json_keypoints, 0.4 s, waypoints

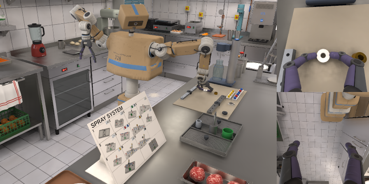R 288 -192 289, 0 0 -100, 0 100 0, 126, tips 0 -74 146, 0 74 147. L -305 513 10, -64 1 -77, 1 100 0, 30, tips 0 24 130, 0 -22 131. Base. Camera 1484 1074 774, -76 -52 -40, -57 82 1
{"right": {"points": [287.8, -192.1, 409.3, 287.5, -265.2, 289.3, 287.6, -119.1, 289.3], "thumb": [0.0, -74.4, 146.1], "index": [0.0, 73.6, 146.7]}, "left": {"points": [-227.8, 511.9, 101.9, -304.8, 538.1, 10.2, -305.3, 487.8, 10.0], "thumb": [0.0, 24.5, 129.9], "index": [0.0, -22.4, 130.6]}, "base": [0.0, 0.0, 0.000]}

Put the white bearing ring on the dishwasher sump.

{"right": {"points": [287.6, -191.7, 409.4, 287.4, -264.8, 289.4, 287.6, -118.7, 289.3]}, "left": {"points": [-227.9, 511.7, 118.3, -304.9, 530.2, 26.5, -305.2, 495.2, 26.3], "thumb": [0.0, 23.1, 129.5], "index": [0.0, -18.9, 129.0]}, "base": [0.1, 0.0, 0.000]}
